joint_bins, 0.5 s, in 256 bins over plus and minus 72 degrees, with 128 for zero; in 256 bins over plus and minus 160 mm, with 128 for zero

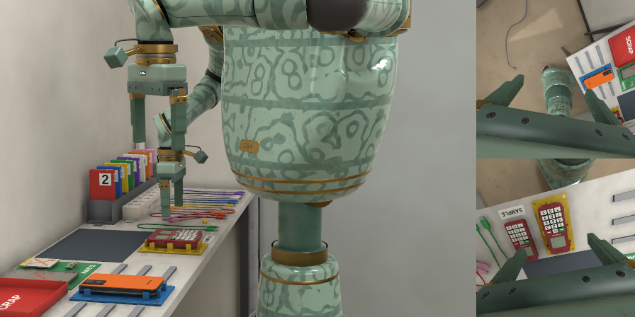R joints -53 45 4 133 55 -87 -79, 112 -351 109, -1 0 -100, 74 68 0, 110. L joints 90 34 -89 102 124 -109 103, 441 135 360, 0 0 -100, 0 -100 0, 110. Torso joints 499. Base. Camera 1001 1070 503, -60 -78 -16, -79 61 0

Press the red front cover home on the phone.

done
